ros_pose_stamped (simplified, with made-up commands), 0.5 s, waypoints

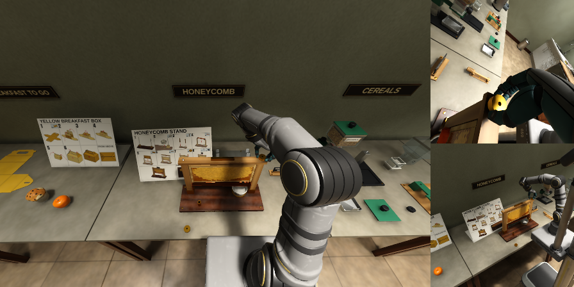R 428 -36 299, 1 1 -100, -37 -93 -2, 22, tips 11 22 104, 21 56 105, 6 57 105. Base. Head 0 45. Camera 21 159 784, 71 0 -71, 0 -100 0
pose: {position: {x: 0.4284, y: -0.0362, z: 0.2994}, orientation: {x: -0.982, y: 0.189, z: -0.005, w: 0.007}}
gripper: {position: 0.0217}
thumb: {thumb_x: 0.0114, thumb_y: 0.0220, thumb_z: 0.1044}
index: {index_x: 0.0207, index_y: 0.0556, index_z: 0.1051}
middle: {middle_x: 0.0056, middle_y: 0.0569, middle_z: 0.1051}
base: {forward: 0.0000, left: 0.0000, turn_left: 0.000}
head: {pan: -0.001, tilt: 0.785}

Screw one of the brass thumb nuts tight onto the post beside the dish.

pose: {position: {x: 0.4283, y: -0.0372, z: 0.2990}, orientation: {x: -0.950, y: 0.313, z: -0.002, w: 0.002}}
gripper: {position: 0.0277}
thumb: {thumb_x: 0.0121, thumb_y: 0.0191, thumb_z: 0.1045}
index: {index_x: 0.0206, index_y: 0.0582, index_z: 0.1052}
middle: {middle_x: 0.0056, middle_y: 0.0600, middle_z: 0.1055}
base: {forward: 0.0001, left: -0.0001, turn_left: 0.000}
head: {pan: -0.002, tilt: 0.784}
